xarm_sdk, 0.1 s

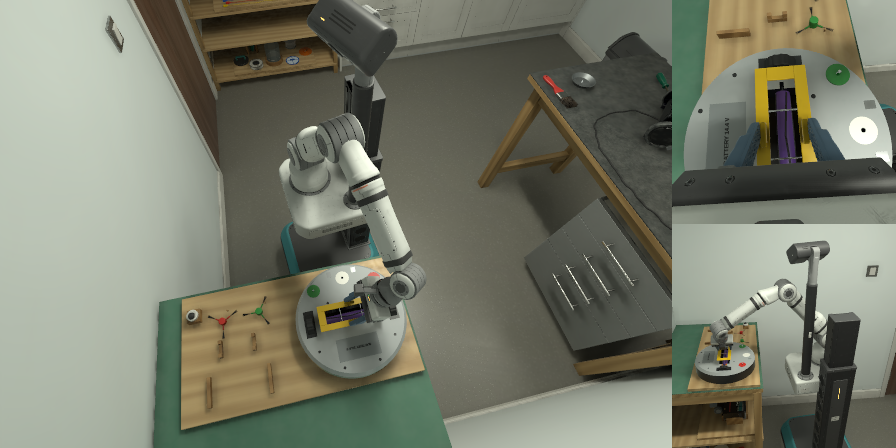R 87 574 1003, 58 -7 -81, -9 -100 2, 56. Base. Camera 189 784 1930, -14 -46 -88, -95 30 -1
arm.set_servo_cartesian([87.1, 573.8, 1003.4, 178.8, -35.5, -4.6])
arm.set_gripper_position(436)
base.move(0.0, 0.0, 0.0)

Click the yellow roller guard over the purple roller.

arm.set_servo_cartesian([85.7, 574.2, 989.2, 178.7, -35.3, -4.5])
arm.set_gripper_position(359)
